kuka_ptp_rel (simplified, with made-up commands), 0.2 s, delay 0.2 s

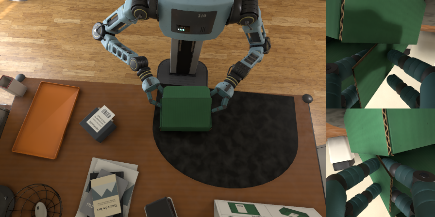R joints 1 56 -23 139 -163 30 134, 481 -113 108, 81 55 -21, -53 83 16, 0, tips 19 -8 131, 19 7 132, -19 9 131, -19 -6 130. L joints -7 35 -11 138 -144 39 100, 482 110 110, 79 -57 -21, 55 82 -15, 16, tips 19 16 131, 19 -16 131, -19 -16 131, -19 16 131. Torso joints 584. Base. Camera 817 -61 980, -34 -5 -94, -9 100 -2

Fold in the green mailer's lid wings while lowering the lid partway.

L: PTP_REL {A1 -3.03, A2 3.51, A3 1.21, A4 -0.58, A5 8.31, A6 -6.65, A7 -8.51}
L: GRIP(16.1)
